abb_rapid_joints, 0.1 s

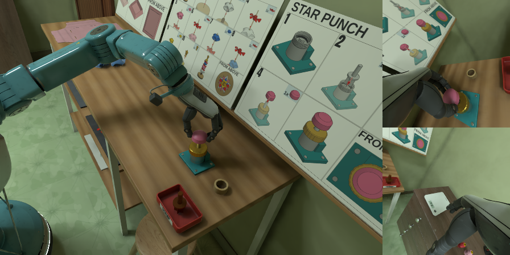R joints 148 11 -65 82 -99 113 -112, 567 -27 273, 0 0 -100, 100 0 0, 96, tips 15 -12 123, 21 106 124, 4 106 125. L joints -18 115 58 89 81 -75 48, 657 466 104, 0 0 -100, -89 -45 0, 35, tips 16 -21 124, 24 -71 125, 6 -71 125. Torso joints 30. Base. Camera 900 -24 581, -37 67 -64, 84 54 8
T_ROB_R: MoveAbsJ [147.8,10.7,-65.0,81.6,-99.3,112.8,-112.1], vmax, fine, tool0;
T_ROB_R: g_MoveTo 96.0;
T_ROB_R: Set_thumb [15.0,-11.9,123.1];
T_ROB_R: Set_index [21.2,105.6,124.3];
T_ROB_R: Set_middle [4.0,106.2,125.3];
T_ROB_L: MoveAbsJ [-18.0,115.3,57.7,89.2,80.6,-75.2,48.3], vmax, fine, tool0;
T_ROB_L: g_MoveTo 35.0;
T_ROB_L: Set_thumb [15.6,-21.1,124.3];
T_ROB_L: Set_index [23.8,-71.3,125.4];
T_ROB_L: Set_middle [6.3,-70.9,125.1];
Set_torso [29.6];
Set_base [0.0,0.0,0.0];

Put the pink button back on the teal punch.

T_ROB_L: MoveAbsJ [-18.6,114.6,57.1,90.2,79.8,-74.2,49.3], vmax, fine, tool0;
T_ROB_L: g_MoveTo 20.2;
T_ROB_L: Set_thumb [16.4,-30.5,122.8];
T_ROB_L: Set_index [23.0,-65.7,124.4];
T_ROB_L: Set_middle [6.4,-65.6,124.3];
Set_base [0.1,0.0,0.0];
